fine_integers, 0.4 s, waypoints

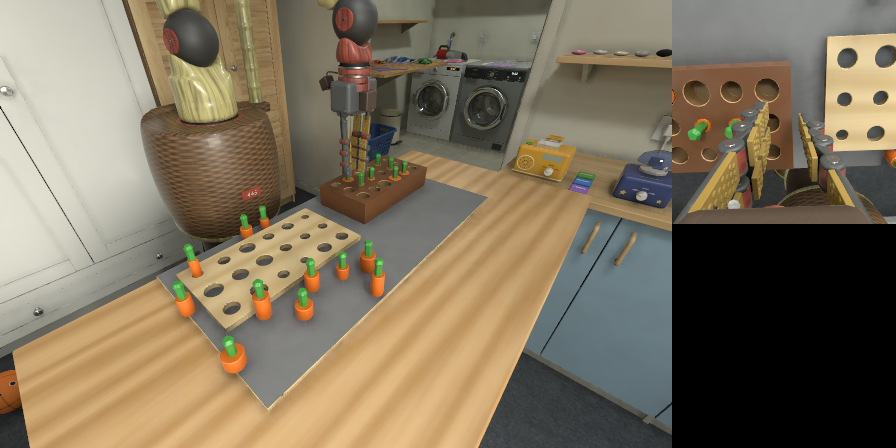R 484 125 150, -1 1 -100, 5 -100 -1, 29. Camera 933 -354 419, -61 57 -55, 69 72 -2
48359,12538,15050,-31347,-845,121,2874

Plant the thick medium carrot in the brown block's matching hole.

61388,2310,14144,-31419,-844,-34,2874
